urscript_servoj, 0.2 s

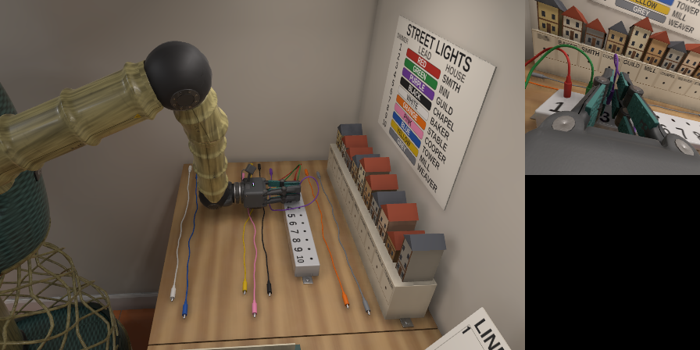R joints 116 10 25 112 15 91 153, 855 -136 78, 97 -25 1, -25 -97 -1, 9. Torso joints 557. Base. Camera 483 -939 718, 27 79 -55, 95 -32 1
servoj([2.0207, 0.1694, 0.4353, 1.9484, 0.2643, 1.5915, 2.6751])
rq_move(233)
set_torso([0.557])
set_base([0.000, 0.000, 0.0000])

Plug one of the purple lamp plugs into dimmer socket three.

servoj([2.0084, 0.1702, 0.4348, 1.9394, 0.2630, 1.5832, 2.6767])
rq_move(255)
set_base([0.000, 0.000, 0.0001])
